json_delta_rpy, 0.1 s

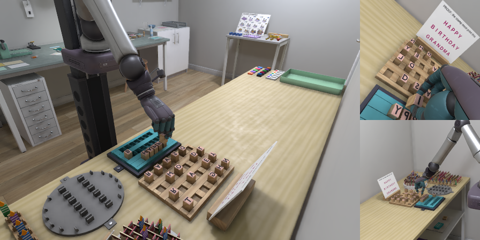R 598 -115 92, 0 0 -100, 100 4 0, 6, tips 15 32 124, 16 62 125, 7 45 63, -10 41 56, -22 42 51. Camera 1024 -537 503, -55 66 -51, 76 65 2

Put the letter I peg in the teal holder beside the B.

{"arm": {"position": {"x": -12.0, "y": -15.8, "z": -0.1}, "grip": 0.00, "ring": {"ring_x": -0.4, "ring_y": 1.3, "ring_z": -0.7}}}
